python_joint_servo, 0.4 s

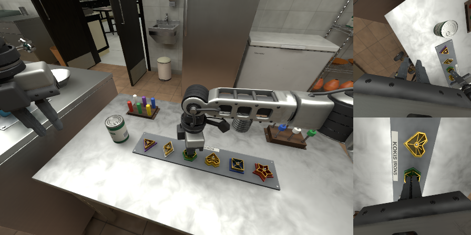R joints 80 20 -92 99 -101 86 -17, 403 -28 40, 0 0 -100, -99 -12 0, 3. L joints 131 73 -109 127 111 -99 90, 315 285 233, 0 0 -100, 59 -81 0, 20. Torso joints 256. Base. Head 3 43. Camera 123 4 451, 73 4 -68, 5 -100 0
right.servo_j([1.389, 0.353, -1.611, 1.731, -1.758, 1.499, -0.299])
right.gripper.move(0.003)
left.servo_j([2.282, 1.281, -1.907, 2.221, 1.939, -1.730, 1.571])
left.gripper.move(0.020)
torso.move(0.256)
base.move(0.000, 0.000, 0.000)
head.move(0.051, 0.749)

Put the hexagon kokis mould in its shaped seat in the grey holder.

right.servo_j([1.387, 0.352, -1.612, 1.729, -1.759, 1.497, -0.300])
right.gripper.move(0.020)
